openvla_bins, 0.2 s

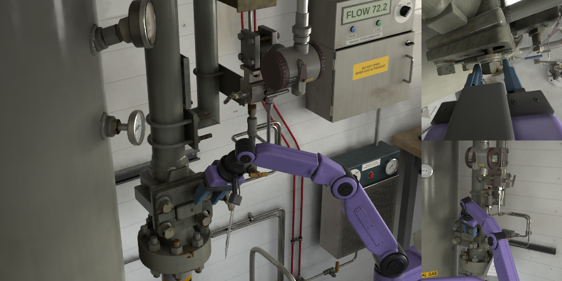R -13 153 1846, -45 59 67, 83 1 56, 43. Camera 2285, -3 -89 -46

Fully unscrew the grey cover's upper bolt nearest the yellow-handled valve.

128 128 128 129 129 129 118
